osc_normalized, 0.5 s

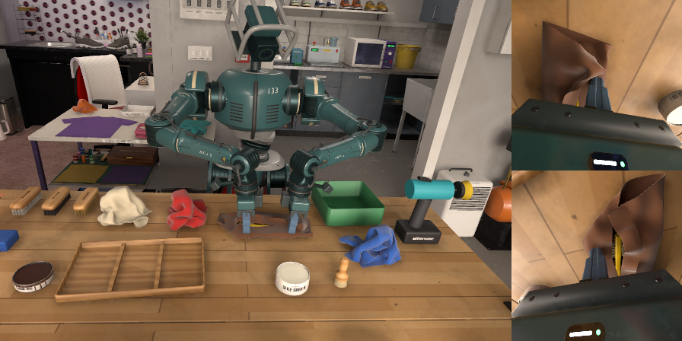R 516 -22 28, 0 6 -100, -100 0 0, 0. L 509 110 27, -1 -6 -100, 100 -1 -1, 0. Base. Camera 1350 -55 604, -90 5 -43, 3 100 6

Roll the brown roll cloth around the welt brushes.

[0.081, -0.074, 0.002, 0.000, 0.000, 0.000, 1.00, 0.093, 0.003, -0.002, 0.000, 0.000, 0.000, 1.00, 0.000, 0.000, 0.000]
